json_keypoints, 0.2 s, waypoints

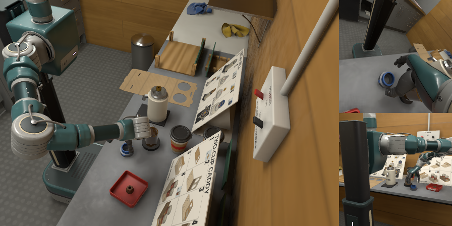R 423 -167 73, -2 0 -100, -67 74 1, 80, tips 15 -1 124, 24 94 126, 6 94 125, -10 41 66, -22 39 60. Base. Camera 689 -745 912, -12 68 -72, 96 25 8
{"arm": {"points": [425.1, -166.4, 192.6, 456.8, -203.9, 72.2, 389.3, -130.1, 73.0], "thumb": [15.3, -0.8, 124.1], "index": [23.7, 94.4, 125.6], "middle": [6.5, 94.0, 125.4], "ring": [-10.2, 40.6, 66.0], "little": [-21.5, 38.7, 59.7]}, "base": [0.0, 0.0, 0.000]}

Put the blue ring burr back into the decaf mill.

{"arm": {"points": [424.0, -165.8, 183.4, 456.7, -203.5, 63.3, 388.9, -130.0, 63.4], "thumb": [15.2, -1.2, 124.3], "index": [23.6, 93.8, 125.5], "middle": [6.3, 93.8, 125.4], "ring": [-10.2, 40.6, 65.7], "little": [-21.3, 38.6, 59.8]}, "base": [0.0, -0.1, -0.001]}
